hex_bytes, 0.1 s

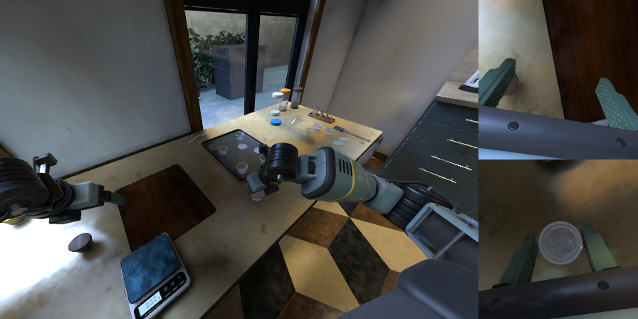R 61 428 368, -19 90 39, 90 0 43, 51. L -378 363 252, -16 87 46, 95 1 31, 96. Base. Head -17 39. Camera 497, 0 63 78, 100 0 0

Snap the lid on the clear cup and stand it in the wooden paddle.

81B91E7EC7C680087B9FE800800800800800800216800800800800800
